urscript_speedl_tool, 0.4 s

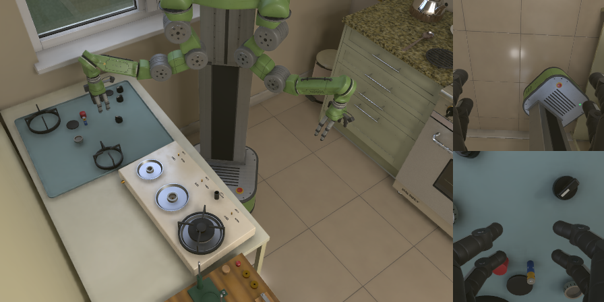R -558 1347 1460, 1 100 -1, 53 -1 -85, 54, tips 18 -35 147, 18 35 147, -18 35 147, -18 -35 147. L 518 1324 1308, 0 100 0, -81 0 -59, 126, tips 18 74 147, 18 -74 147, -18 -74 147, -18 74 147. Base. Camera 2235, 2 75 66, 100 -3 0

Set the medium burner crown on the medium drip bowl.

speedl(in_tool([0.041, -0.236, 0.038, 0.00, 0.01, -0.06]), a=5) # right
rq_move(146) # right
set_thumb([0.000, 0.000, 0.000]) # right
set_index([0.000, 0.000, 0.000]) # right
set_middle([0.000, 0.000, 0.000]) # right
set_ring([0.000, 0.000, 0.000]) # right
speedl(in_tool([0.000, 0.000, 0.000, 0.00, 0.00, 0.00]), a=5) # left
rq_move(0) # left
set_thumb([0.000, 0.000, 0.000]) # left
set_index([0.000, 0.000, 0.000]) # left
set_middle([0.000, 0.000, 0.000]) # left
set_ring([0.000, 0.000, 0.000]) # left
set_base([0.000, 0.000, 0.000])
